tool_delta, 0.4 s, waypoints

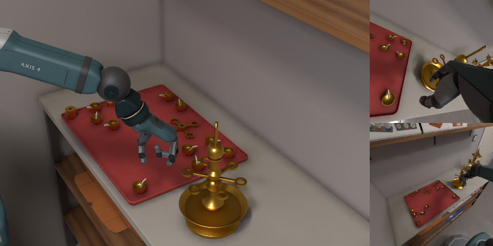R -65 777 1017, -12 99 1, 99 12 0, 28, tips 15 17 124, 15 76 125, 6 44 75. Base. Camera 930, 0 55 83, 100 0 0

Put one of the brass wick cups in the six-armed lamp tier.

R560467600512479456501t500500500i500500500m500500500 B500500500
